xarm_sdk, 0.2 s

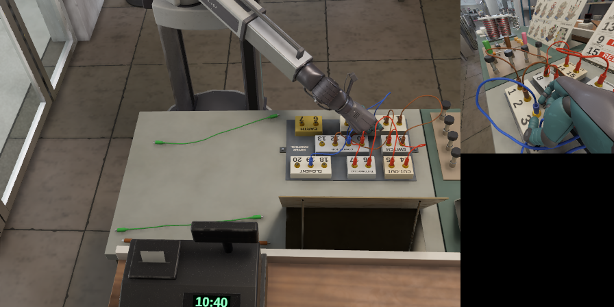R 448 667 37, -50 38 -78, 73 67 -14, 14, tips 17 24 104, 18 69 106, 6 36 86, -9 32 79, -18 32 70. Base. Camera 1809 494 1484, -63 -15 -76, -13 99 -9
arm.set_servo_cartesian([447.7, 667.3, 36.9, -169.8, -37.8, 126.6])
arm.set_gripper_position(124)
arm.move_thumb(17.2, 24.1, 104.3)
arm.move_index(17.5, 69.1, 105.5)
arm.move_middle(6.2, 36.3, 85.9)
arm.move_ring(-8.7, 31.9, 79.5)
arm.move_little(-17.6, 32.4, 70.3)
base.move(0.0, 0.0, 0.0)

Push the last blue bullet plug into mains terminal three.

arm.set_servo_cartesian([459.5, 656.4, 62.3, -172.2, -38.4, 126.5])
arm.set_gripper_position(137)
arm.move_thumb(16.9, 22.6, 104.3)
arm.move_index(17.4, 69.2, 105.5)
arm.move_middle(6.1, 36.5, 86.0)
arm.move_ring(-8.7, 31.6, 79.0)
arm.move_little(-17.4, 32.7, 71.1)
base.move(0.1, 0.1, 0.0)
